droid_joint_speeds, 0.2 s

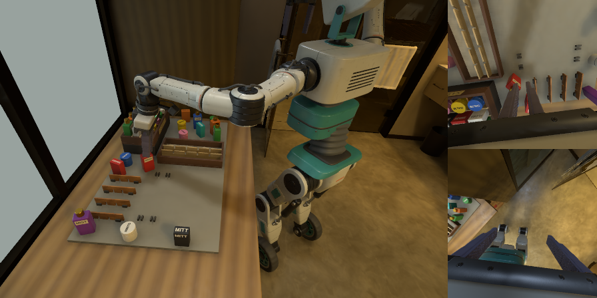R joints 152 20 -113 86 -34 99 -122, 362 -87 442, 0 0 -100, 0 -100 0, 128. L joints 84 116 -86 88 90 -81 -153, 213 715 129, 9 11 -99, -81 59 -1, 19. Torso joints 355. Base. Camera -470 880 664, 64 -47 -61, -55 -83 6

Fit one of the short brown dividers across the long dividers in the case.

[0.00, 0.00, 0.00, -0.01, 0.00, 0.00, 0.00, 0.00, 0.01, -0.21, -0.39, -0.75, 0.07, 0.54, -0.55, 0.83, -0.001, 0.000, 0.000, 0.00]
